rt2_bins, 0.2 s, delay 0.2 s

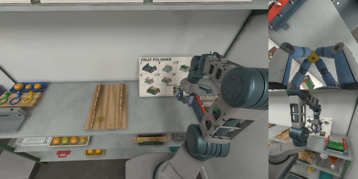R 457 -172 149, 0 0 -100, -6 100 0, 21, tips 0 -20 155, 20 0 156, 0 20 155, -20 0 155. Base. Camera 20 159 719, 68 -4 -73, -5 -100 0

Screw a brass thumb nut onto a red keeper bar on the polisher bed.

0 127 91 124 128 128 144 245 128 128 128 128 128 128 128 128 128 128 128 128 128 128 128
